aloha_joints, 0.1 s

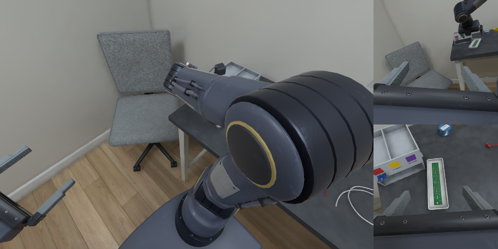R joints 75 -25 58 123 -46 71 107, 241 -418 893, -21 -68 -71, -95 30 0, 110. L joints -14 -10 -22 133 74 64 33, 335 81 971, 33 -94 -8, -88 -28 -37, 110. Torso joints 301. Camera 26 -50 1307, 45 -41 -79, -68 -74 0
[-0.248, -0.177, -0.381, 2.327, 1.288, 1.120, 0.580, 1.00, 1.315, -0.443, 1.018, 2.152, -0.801, 1.234, 1.876, 1.00, 0.301]

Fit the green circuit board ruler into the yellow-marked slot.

[-0.248, -0.176, -0.382, 2.328, 1.288, 1.120, 0.578, 1.00, 1.319, -0.443, 1.024, 2.160, -0.804, 1.226, 1.888, 1.00, 0.301]
